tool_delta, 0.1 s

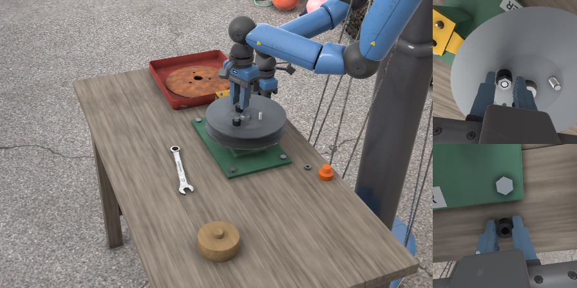R 154 978 1559, 0 100 0, -43 0 90, 23. L 72 851 1390, 0 100 0, 71 0 -70, 27. Base. Camera 994, 0 58 81, 100 -1 0

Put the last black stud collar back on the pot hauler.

R500500495500500500477 L500501496500500499500
